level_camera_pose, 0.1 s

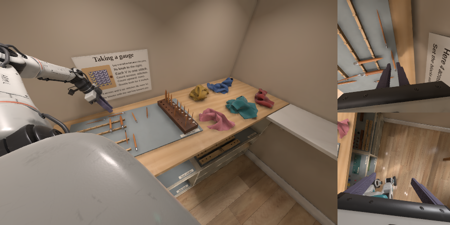R 344 213 -122, 7 99 13, 51 8 -86, 128. L -386 470 572, 30 94 16, -37 -4 93, 21. Base. Head 42 41. Camera 544, 0 66 75, 100 0 0
R586553220507599513551508414128 L404618393530594516463496593021 B500500500 E500500

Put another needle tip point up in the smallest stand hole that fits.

L404618393531594514459500591021 E499500
